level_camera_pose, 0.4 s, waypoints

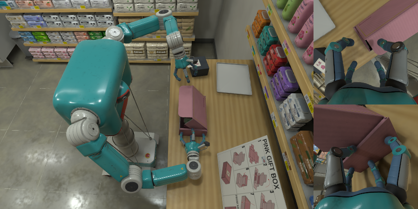R 147 979 427, 8 30 95, -3 95 -30, 39, tips 0 -36 123, 61 0 124, 0 17 123, -54 0 124. L 127 789 684, 33 91 -27, 4 -30 -95, 72, tips 0 43 123, 43 0 123, 0 -42 123, -42 0 123. Base. Camera 1891, -4 84 54, 100 5 0
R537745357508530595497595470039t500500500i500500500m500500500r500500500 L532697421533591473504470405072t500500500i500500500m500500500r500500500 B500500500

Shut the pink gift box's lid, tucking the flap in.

R537747357509532594496595469023t500515496i500500499r499500499 L530696391530595492547478415072
